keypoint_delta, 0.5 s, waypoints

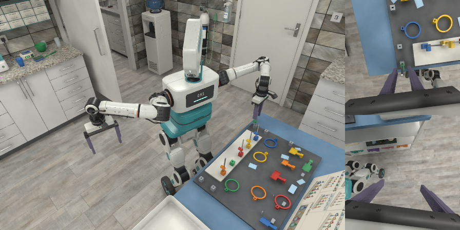R -378 845 785, 0 100 0, -87 0 -50, 128. L 504 964 1118, 2 100 -1, -70 0 -71, 36. Base. Camera 1079, -3 64 77, 100 5 0

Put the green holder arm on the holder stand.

R500500500 L500546500500500500500500500 B500500500
